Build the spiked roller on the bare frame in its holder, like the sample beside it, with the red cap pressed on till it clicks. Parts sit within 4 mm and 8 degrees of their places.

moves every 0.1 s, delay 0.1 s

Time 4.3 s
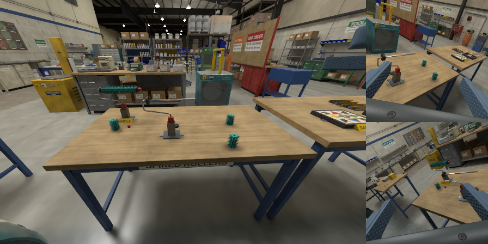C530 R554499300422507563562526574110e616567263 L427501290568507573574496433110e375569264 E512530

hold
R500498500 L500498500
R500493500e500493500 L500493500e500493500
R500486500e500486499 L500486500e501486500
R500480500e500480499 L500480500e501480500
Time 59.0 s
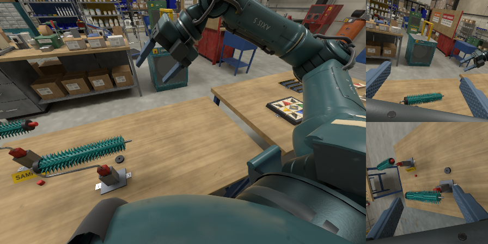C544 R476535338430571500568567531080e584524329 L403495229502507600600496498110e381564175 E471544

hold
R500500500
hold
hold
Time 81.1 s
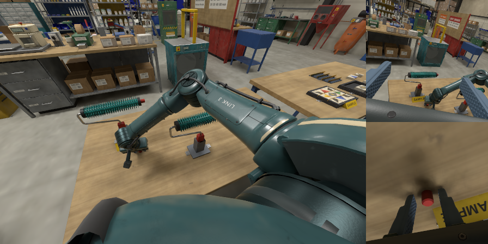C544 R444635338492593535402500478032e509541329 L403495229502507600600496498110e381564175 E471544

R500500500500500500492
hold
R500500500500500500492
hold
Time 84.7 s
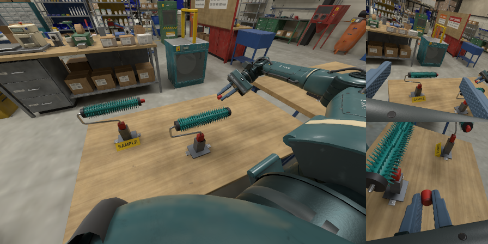C544 R546577371419551472449461577017e607537311 L403495229502507600600496498110e381564175 E471544

R532509467487508509500
R525510470489506508500
R517508478493504505500
R508505488496502503500
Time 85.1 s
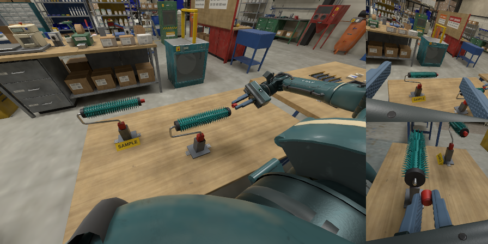C544 R558581358410536474463470588017e614538300 L403495229502507600600496498110e381564175 E471544

hold
hold
R500500500
R499500500
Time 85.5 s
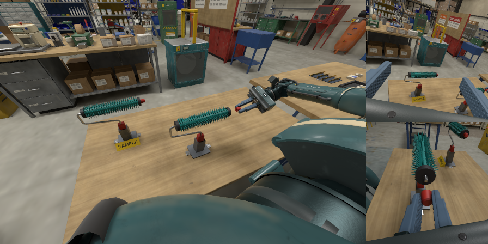C544 R559581356410534475464471589017e615538299 L403495229502507600600496498110e381564175 E471544

R494499498501499499500
R489499497
R488499497500500499500
R489500496500500499500
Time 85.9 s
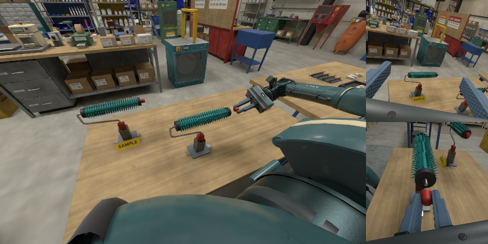C544 R556581355410535474463471588017e615538299 L403495229502507600600496498110e381564175 E471544

R491500497
R492500497
R492500497
R492500497
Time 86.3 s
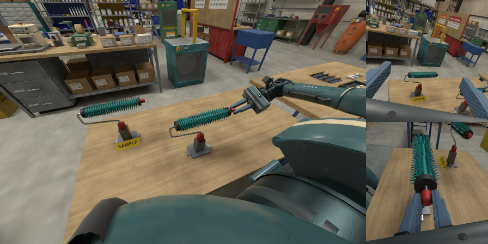C544 R552581354410536474463471588017e616537298 L403495229502507600600496498110e381564175 E471544

R492500497
R493500497
R495500498
hold
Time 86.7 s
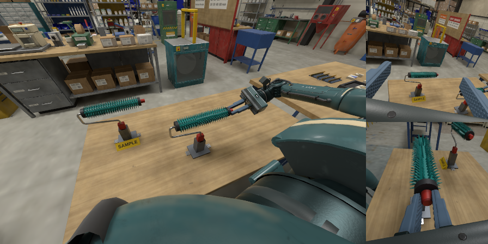C544 R549581353410536474463471588017e616537297 L403495229502507600600496498110e381564175 E471544

hold
hold
R500501500500500500519
hold
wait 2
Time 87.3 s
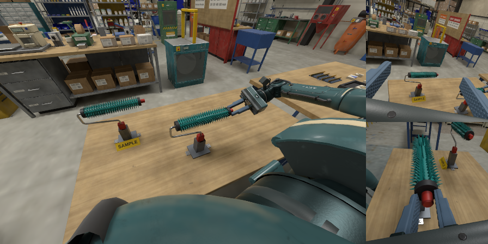C544 R549581353410536474463471588033e616537297 L403495229502507600600496498110e381564175 E471544

hold
hold
hold
R505500502498499505500
R509501504496497510500
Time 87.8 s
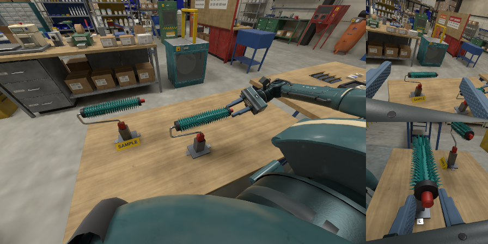C544 R550581353410533473463471588036e615537298 L403495229502507600600496498110e381564175 E471544

R511501505494495514500
R509500504494495515500
R507499503494496515500
R505498501495496513500
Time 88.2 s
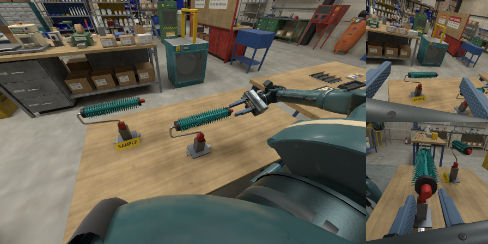C544 R554581355407511466464471589036e610540307 L403495229502507600600496498110e381564175 E471544

R502499500497497508500
R500499500
hold
R500500500500500500492
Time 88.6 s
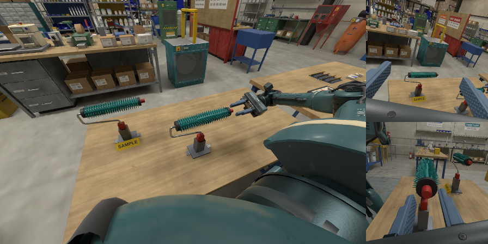C544 R555581355407503463464471588036e608541310 L403495229502507600600496498110e381564175 E471544

hold
hold
R500500500500500500492
hold
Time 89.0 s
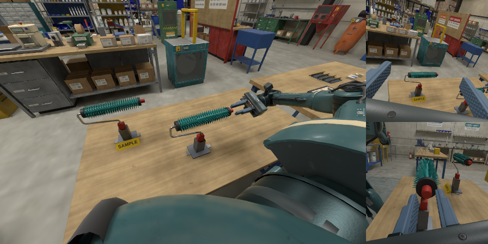C544 R555581355407503463464471588020e607541310 L403495229502507600600496498110e381564175 E471544

R500500500500500500492
hold
R500500500500500500495
hold
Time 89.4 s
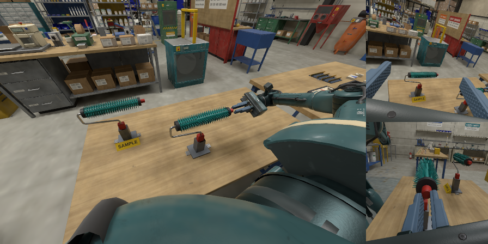C544 R555581355407503463464471588004e607541310 L403495229502507600600496498110e381564175 E471544

R500500500500500500497
hold
hold
hold
R497500498
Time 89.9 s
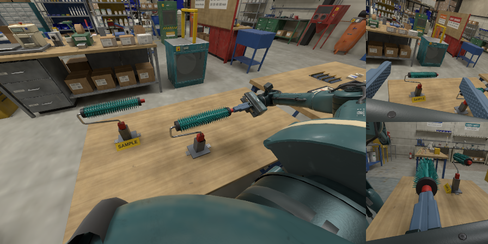C544 R555581355407503463464471588000e607541310 L403495229502507600600496498110e381564175 E471544

R493500497
R491500496
R490500496
R489500496
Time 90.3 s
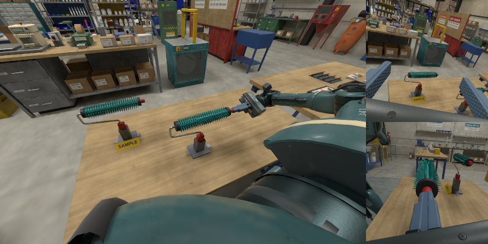C544 R552581354407503463464471589000e608541309 L403495229502507600600496498110e381564175 E471544

R486501495
R483501493
R481501492
R480501492
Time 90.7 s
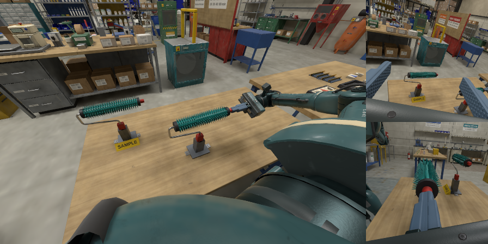C544 R551580353407503465465470589000e608541308 L403495229502507600600496498110e380564175 E471544

hold
hold
hold
R489501496
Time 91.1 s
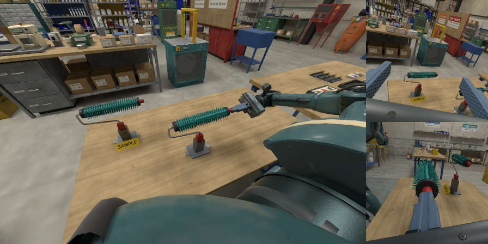C544 R551580353406502465466470589000e608541307 L403495229502507600600496498110e380564175 E471544

R498501500
R509501504500499499500
R519500507500502498540
R527499506501506497540
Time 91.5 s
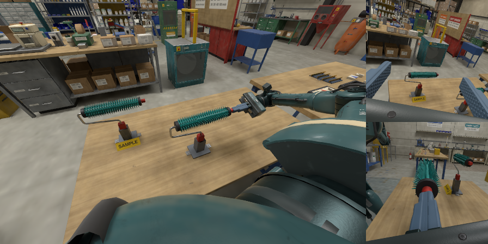C544 R555581355407503463464471589000e608541309 L403495229502507600600496498110e381564175 E471544

R529497503502510495540
R528495501503513493540
R527494500504514493540
R527495500503514494540
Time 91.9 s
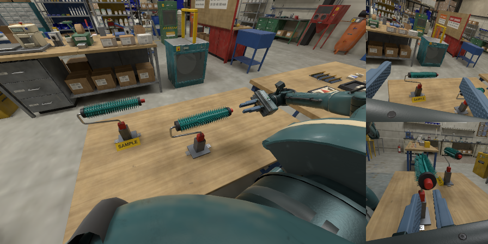C544 R566579356403512479476470592029e615538299 L403495229502507600600496498110e381564175 E471544

R526496500503513494540
R520497500502510495540
R514497500502507496540
R507498500501504498540
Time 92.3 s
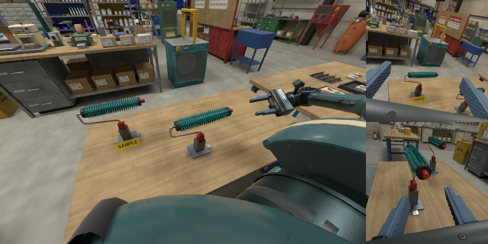C544 R576577356402520496490468594065e619535290 L403495229502507600600496498110e381564175 E471544

R503500500500501500540
hold
hold
hold
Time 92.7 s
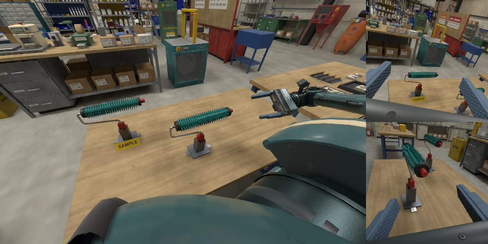C544 R577577356402521498491467594101e619535289 L403495229502507600600496498110e381564175 E471544

hold
hold
hold
hold
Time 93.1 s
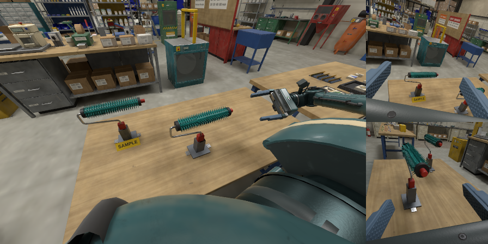C544 R577577356402521498491467594110e619535289 L403495229502507600600496498110e381564175 E471544

hold
hold
hold
hold
